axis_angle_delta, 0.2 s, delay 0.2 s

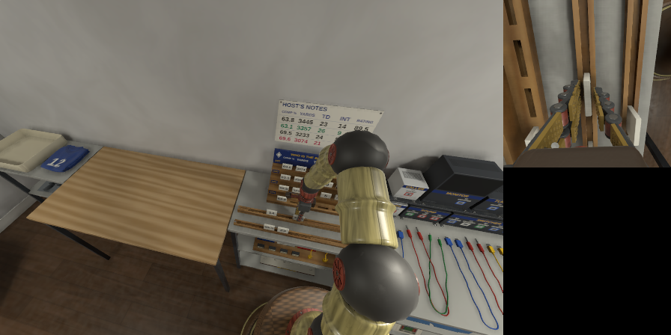R 533 -104 61, 0 0 -100, -95 30 0, 20. Base. Camera 57 184 991, 67 -5 -74, -8 -100 0

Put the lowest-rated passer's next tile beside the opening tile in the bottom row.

position: 0.0 0.0 0.0; gripper: 0.0
